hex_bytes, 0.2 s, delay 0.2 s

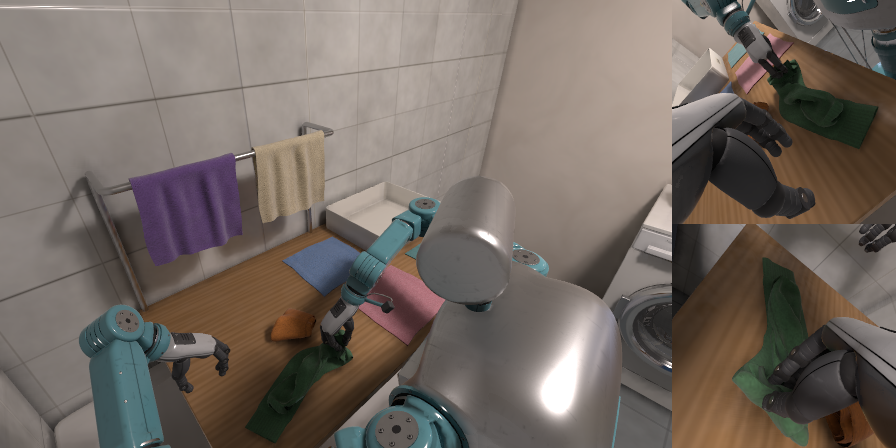R 3 709 580, 10 99 6, -90 12 -42, 3, tips 15 34 125, 21 53 126, 4 52 126. L -276 619 425, 0 100 -1, -78 -1 -62, 50, tips 15 -14 124, 21 -79 126, 4 -79 125. Base. Camera 762, -1 51 86, 100 1 0

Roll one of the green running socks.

8068717BE9537D7755FFF80080080080080080080080080080080080080080080079A800800800800800800800800800800800800
